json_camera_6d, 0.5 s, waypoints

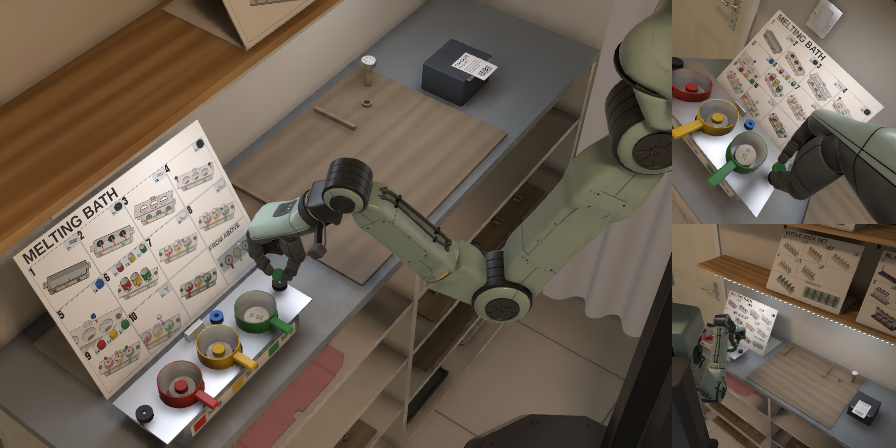R -101 79 1712, 1 69 73, -93 -27 27, 5, tips 19 39 149, 21 72 150, 8 54 76, -13 51 67. Base. Camera 1422, 0 -69 -72
{"arm": {"position": [-0.101, 0.079, 1.712], "rotation": [-0.376, 0.675, -0.635, -0.926, -0.267, 0.266], "gripper": 0.005, "thumb": [0.019, 0.039, 0.149], "index": [0.021, 0.072, 0.150], "middle": [0.008, 0.054, 0.076], "ring": [-0.013, 0.051, 0.067]}, "base": [0.000, 0.000, 0.000]}

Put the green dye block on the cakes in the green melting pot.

{"arm": {"position": [-0.140, 0.120, 1.688], "rotation": [-0.375, 0.671, -0.640, -0.927, -0.270, 0.260], "gripper": 0.000, "thumb": [0.021, 0.049, 0.146], "index": [0.022, 0.063, 0.148], "middle": [0.008, 0.054, 0.076], "ring": [-0.013, 0.052, 0.067]}, "base": [0.000, 0.000, 0.000]}
